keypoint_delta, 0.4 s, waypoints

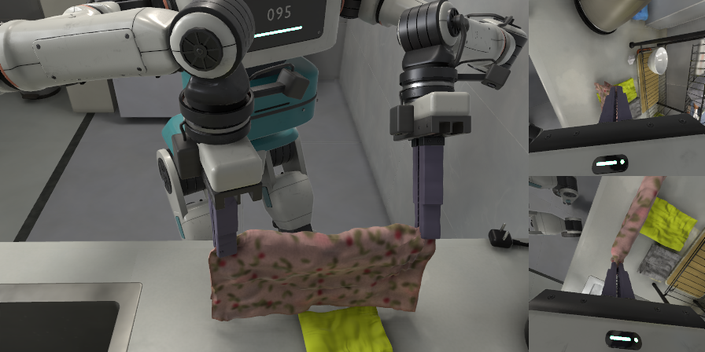R -41 393 353, 0 100 0, 35 0 -94, 3. L 219 395 383, 2 78 -62, 2 -62 -78, 3. Camera 551, 1 63 78, 100 -2 0

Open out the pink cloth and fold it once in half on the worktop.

R499521501502500498500500507 L500520500500503504500497497
